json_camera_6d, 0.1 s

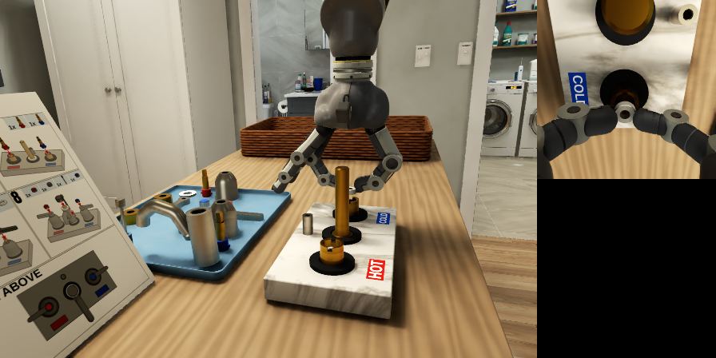R 134 16 625, 4 96 29, -93 -8 36, 13, tips 0 -20 158, 30 113 166, 0 16 160, -30 113 166. Base. Camera 1117, -5 -96 -28
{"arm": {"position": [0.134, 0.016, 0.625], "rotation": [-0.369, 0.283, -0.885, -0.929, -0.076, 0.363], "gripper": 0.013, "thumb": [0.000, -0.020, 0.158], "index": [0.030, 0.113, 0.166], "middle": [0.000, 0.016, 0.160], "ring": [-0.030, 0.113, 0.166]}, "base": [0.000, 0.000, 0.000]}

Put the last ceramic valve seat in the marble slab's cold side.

{"arm": {"position": [0.134, 0.019, 0.625], "rotation": [-0.369, 0.283, -0.885, -0.929, -0.075, 0.363], "gripper": 0.000, "thumb": [0.000, -0.018, 0.157], "index": [0.030, 0.113, 0.166], "middle": [0.000, 0.013, 0.158], "ring": [-0.030, 0.113, 0.166]}, "base": [0.000, 0.000, 0.000]}
